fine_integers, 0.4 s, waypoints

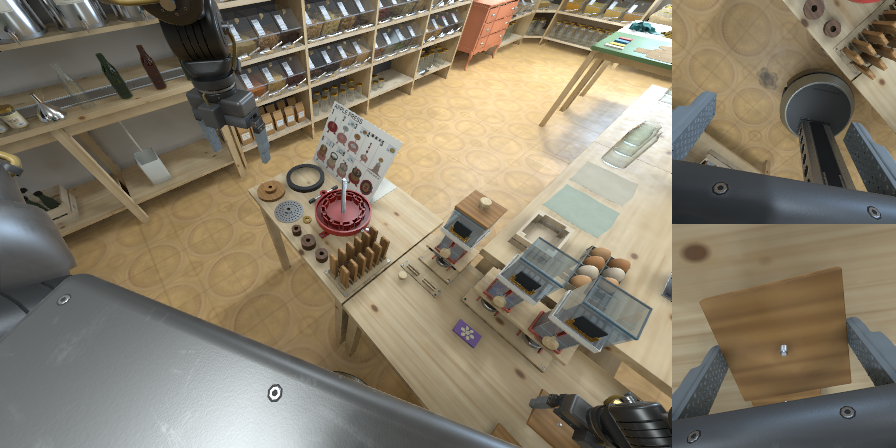R 269 -480 85, 0 0 -100, -46 -89 0, 99. L 472 361 509, 0 0 -100, 0 -100 0, 110. Base. Camera 121 24 832, 57 20 -80, 33 -94 0
26892,-47986,8508,-30493,7366,-18,9939,47155,36092,50860,-31413,-12,21,11000,0,0,0

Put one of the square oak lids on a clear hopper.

28981,-48026,23332,-30413,7873,29,9500,47145,36144,50851,-31418,-11,12,11000,1,-1,-3
